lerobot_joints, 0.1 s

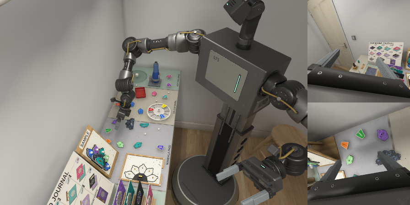R joints 70 53 -106 98 -47 -33 -6, 516 -401 126, 33 -10 -94, -70 -70 -17, 110. L joints 10 80 7 137 -33 -31 -104, 533 392 589, 96 -22 -15, -27 -86 -44, 110. Torso joints 927. Base. Camera 881 507 1199, -41 -60 -69, -82 57 0
{"right_j1.pos": 70.1, "right_j2.pos": 52.7, "right_j3.pos": -106.5, "right_j4.pos": 97.7, "right_j5.pos": -47.2, "right_j6.pos": -32.8, "right_j7.pos": -6.0, "right_grip.pos": 100, "left_j1.pos": 10.3, "left_j2.pos": 80.3, "left_j3.pos": 7.4, "left_j4.pos": 136.9, "left_j5.pos": -33.2, "left_j6.pos": -31.4, "left_j7.pos": -103.6, "left_grip.pos": 100, "t1.pos": 926.7, "forward.pos": 0.0, "left.pos": 0.0, "turn_left.pos": 0.0}

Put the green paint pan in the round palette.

{"right_j1.pos": 70.1, "right_j2.pos": 52.7, "right_j3.pos": -106.4, "right_j4.pos": 97.7, "right_j5.pos": -47.1, "right_j6.pos": -32.8, "right_j7.pos": -6.1, "right_grip.pos": 64, "left_j1.pos": 10.3, "left_j2.pos": 80.3, "left_j3.pos": 7.4, "left_j4.pos": 136.9, "left_j5.pos": -33.2, "left_j6.pos": -31.4, "left_j7.pos": -103.6, "left_grip.pos": 100, "t1.pos": 926.7, "forward.pos": 0.1, "left.pos": 0.0, "turn_left.pos": 0.0}
